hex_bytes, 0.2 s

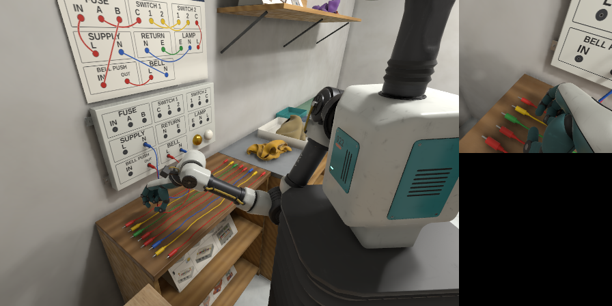R -261 528 589, -26 90 -36, -87 -5 49, 10, tips 17 29 106, 17 64 108, 6 43 74, -10 40 66, -21 39 60. Base. Camera 1404, 0 47 88, 100 0 0

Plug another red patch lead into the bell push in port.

77497B9637738E4935E4D800800800800800800800800800800800800800800800800800800
